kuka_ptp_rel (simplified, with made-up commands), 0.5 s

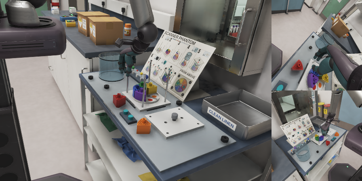R joints 0 55 -14 109 -113 -57 16, 411 46 943, 0 6 -100, -11 99 6, 22, tips 15 28 124, 24 65 125, 6 65 125, -10 40 66, -22 39 60. Torso joints 856. Base. Camera 48 -814 1317, 39 81 -44, 91 -41 6

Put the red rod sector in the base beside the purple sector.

PTP_REL {A1 -0.20, A2 8.95, A3 0.45, A4 -4.74, A5 -4.15, A6 0.66, A7 -7.85}
GRIP(22.5)
